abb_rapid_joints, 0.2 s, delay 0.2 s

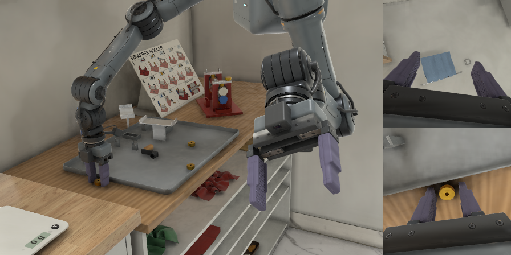R joints 67 -1 -120 44 -53 3 90, 521 -60 866, 0 0 -100, -79 61 0, 42. L joints -20 0 66 134 0 -70 -10, 161 702 1208, 19 82 -54, -77 47 44, 94. Torso joints 625. Base. Camera 331 1212 1499, -8 -93 -35, -99 10 -4
T_ROB_R: MoveAbsJ [67.0,-1.4,-120.4,43.6,-52.9,3.5,90.4], vmax, fine, tool0;
T_ROB_R: g_MoveTo 42.1;
T_ROB_L: MoveAbsJ [-19.7,-0.1,66.3,134.1,-0.3,-70.2,-9.9], vmax, fine, tool0;
T_ROB_L: g_MoveTo 94.0;
Set_torso [624.6];
Set_base [0.0,0.0,0.0];

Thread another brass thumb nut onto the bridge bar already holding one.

T_ROB_R: MoveAbsJ [66.9,-1.4,-120.3,43.4,-52.9,3.4,90.6], vmax, fine, tool0;
T_ROB_R: g_MoveTo 0.1;
